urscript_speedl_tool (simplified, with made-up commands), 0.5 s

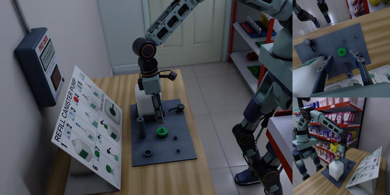R -14 689 801, 12 99 -9, 0 -9 -100, 64. Camera 804, -6 60 80, 100 10 0

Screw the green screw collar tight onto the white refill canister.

speedl(in_tool([-0.008, 0.008, 0.075, 0.23, -0.16, -0.79]), a=5)
rq_move(137)
